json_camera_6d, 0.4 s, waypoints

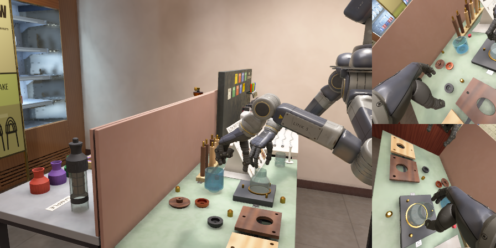R 318 165 1226, -2 98 20, -86 9 -50, 55, tips 15 13 125, 24 83 126, 6 83 125, -10 43 56, -22 41 51. L 157 133 963, -1 98 21, 72 15 -68, 76, tips 15 -2 125, 24 -94 126, 6 -94 125, -10 -40 65, -21 -39 59. Base. Camera 559, 1 -98 -21
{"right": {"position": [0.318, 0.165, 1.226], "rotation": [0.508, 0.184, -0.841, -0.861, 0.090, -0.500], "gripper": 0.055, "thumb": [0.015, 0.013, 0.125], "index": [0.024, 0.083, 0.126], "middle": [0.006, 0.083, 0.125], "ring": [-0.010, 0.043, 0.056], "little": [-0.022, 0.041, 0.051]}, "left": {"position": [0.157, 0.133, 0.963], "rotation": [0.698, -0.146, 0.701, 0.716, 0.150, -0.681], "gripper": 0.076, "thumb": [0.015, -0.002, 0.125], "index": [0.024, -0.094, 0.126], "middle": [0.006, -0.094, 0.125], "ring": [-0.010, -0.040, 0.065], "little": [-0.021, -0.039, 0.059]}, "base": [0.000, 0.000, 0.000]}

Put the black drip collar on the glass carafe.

{"right": {"position": [0.339, 0.104, 1.288], "rotation": [0.509, 0.185, -0.841, -0.861, 0.099, -0.499], "gripper": 0.065, "thumb": [0.015, 0.008, 0.124], "index": [0.024, 0.087, 0.126], "middle": [0.006, 0.087, 0.125], "ring": [-0.010, 0.040, 0.064], "little": [-0.021, 0.039, 0.056]}, "left": {"position": [0.128, 0.225, 0.990], "rotation": [0.699, -0.139, 0.701, 0.715, 0.153, -0.682], "gripper": 0.079, "thumb": [0.015, 0.001, 0.124], "index": [0.024, -0.093, 0.126], "middle": [0.006, -0.093, 0.125], "ring": [-0.010, -0.040, 0.066], "little": [-0.021, -0.039, 0.060]}, "base": [0.000, 0.001, 0.000]}
